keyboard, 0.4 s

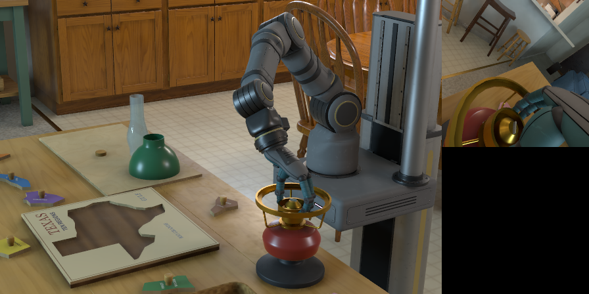R 143 573 1262, 0 100 1, 65 1 -76, 51, tips 12 6 105, 18 70 105, 3 69 105. Base. Camera 720, 0 34 94, 100 -1 0

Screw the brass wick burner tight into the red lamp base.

> f1 w1 e39 j1 x15 thumb 0 1 0
